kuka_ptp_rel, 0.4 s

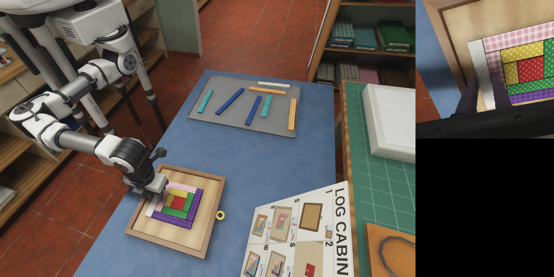R joints 91 90 -89 104 -90 91 -93, 626 -314 39, 0 -1 -100, 96 27 0, 23. Torso joints 592. Base. Camera 958 -429 638, -40 50 -77, 84 54 -9

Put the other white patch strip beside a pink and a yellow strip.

PTP_REL {A1 -0.13, A2 0.91, A3 1.04, A4 0.41, A5 1.14, A6 0.77, A7 0.81}
GRIP(35.2)
